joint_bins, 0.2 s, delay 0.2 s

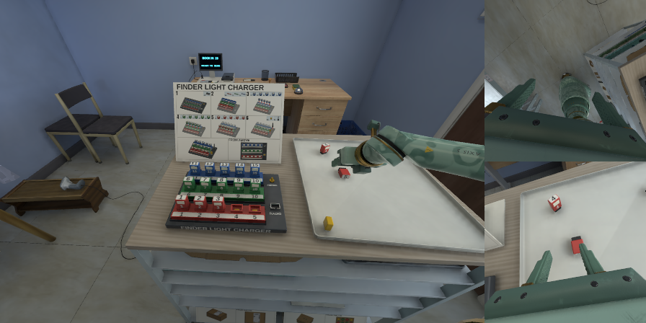R joints 96 91 -99 115 -149 66 46, 491 -522 76, 58 -27 -77, -43 -90 0, 53. L joints -10 108 37 119 153 -119 99, 379 377 232, 0 0 -100, 34 -94 0, 110. Torso joints 281. Base. Head -21 39. Camera 169 -31 468, 73 -28 -62, -36 -93 0

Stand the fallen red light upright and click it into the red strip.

127 128 128 126 130 126 127 123 128 128 128 128 128 128 128 255 128 128 128 128 128 128
